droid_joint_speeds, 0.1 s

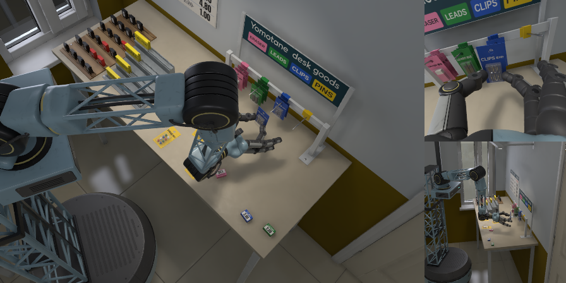R joints 25 70 9 117 -40 -82 94, 769 -33 979, 93 35 -13, 30 -91 -27, 29, tips 0 -28 176, 30 95 176, 0 24 178, -30 99 175. Torso joints 706. Base. Camera 303 -620 2087, 23 45 -86, 92 -39 4

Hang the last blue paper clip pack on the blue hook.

[0.00, 0.09, -0.12, -0.20, -0.21, 0.04, -0.01, 0.91, 0.000, 0.000, 0.000, 0.000, 0.000, 0.000, 0.000, 0.000, 0.000, 0.000, 0.000, 0.000, 0.000, 0.000, 0.000, 0.00]
